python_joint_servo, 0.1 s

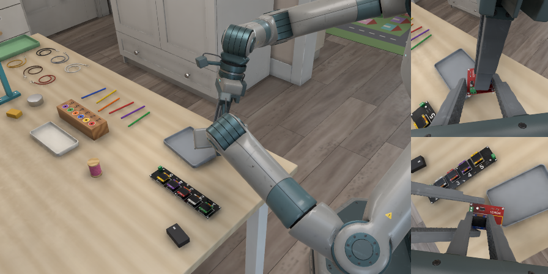R joints 70 6 -68 92 -119 91 64, 627 131 871, 20 28 -94, 24 -94 -23, 26. L joints 43 42 -37 105 -94 71 -35, 629 145 863, 20 -72 -66, -97 -26 -1, 49. Torso joints 636. Camera 502 1021 1581, 14 -77 -62, -99 -14 -4
right.servo_j([1.220, 0.100, -1.186, 1.602, -2.073, 1.582, 1.126])
right.gripper.move(0.026)
left.servo_j([0.743, 0.741, -0.643, 1.827, -1.633, 1.235, -0.607])
left.gripper.move(0.049)
torso.move(0.636)

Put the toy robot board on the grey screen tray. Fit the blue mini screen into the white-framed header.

right.servo_j([1.222, 0.101, -1.185, 1.605, -2.072, 1.583, 1.128])
right.gripper.move(0.016)
left.servo_j([0.742, 0.741, -0.640, 1.827, -1.625, 1.233, -0.606])
left.gripper.move(0.039)
